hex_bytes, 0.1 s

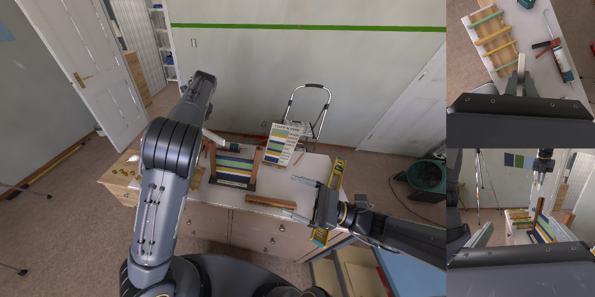R 214 428 246, -87 7 48, 46 -18 87, 110. L -124 388 565, -28 93 24, 66 0 75, 11. Base. Camera 739, 0 68 73, 100 0 0

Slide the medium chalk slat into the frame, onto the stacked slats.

8008008008008008000006D48567E38778046D1FFF800800800
